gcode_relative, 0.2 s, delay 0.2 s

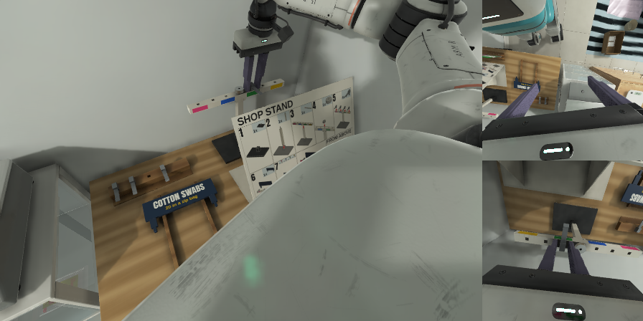R 522 -513 234, 17 -5 -98, 30 95 0, 28. L 329 174 462, 0 0 -100, 0 100 0, 128. Base. Head -46 50. Camera 124 -55 573, 45 -46 -76, -72 -70 0

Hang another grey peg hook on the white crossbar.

T1 G91 G1 X0.5 Y10.5 Z15.4 A-0.4 B0.6 C0.0 S27.7
